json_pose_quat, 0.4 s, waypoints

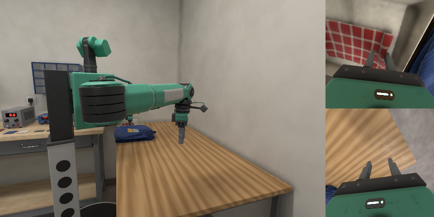R 333 -518 241, 0 0 -100, -72 -70 0, 50. L 483 507 39, 5 16 -99, -29 -94 -16, 30. Base. Camera -98 -1018 477, 54 83 -15, 84 -55 1
{"right": {"position": [0.333, -0.518, 0.241], "rotation": [0.002, -0.921, 0.389, 0.001], "gripper": 0.050}, "left": {"position": [0.483, 0.507, 0.039], "rotation": [0.080, -0.986, 0.146, -0.011], "gripper": 0.030}, "base": [0.000, 0.000, 0.000]}

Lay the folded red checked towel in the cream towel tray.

{"left": {"position": [0.500, 0.496, 0.192], "rotation": [0.053, -0.988, 0.147, -0.006]}}
